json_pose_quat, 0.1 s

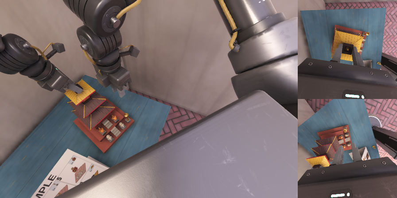R 406 -59 329, 0 0 -100, -92 -40 0, 25. L 513 81 309, 12 -29 -95, -92 -39 0, 29. Base. Camera 112 -31 717, 47 -24 -85, -46 -89 0
{"right": {"position": [0.406, -0.059, 0.329], "rotation": [0.000, -0.837, 0.547, 0.000], "gripper": 0.025}, "left": {"position": [0.513, 0.081, 0.309], "rotation": [0.089, 0.824, -0.545, 0.131], "gripper": 0.029}, "base": [0.000, 0.000, 0.000]}

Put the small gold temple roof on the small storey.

{"left": {"position": [0.512, 0.081, 0.306], "rotation": [0.089, 0.824, -0.544, 0.132], "gripper": 0.020}}
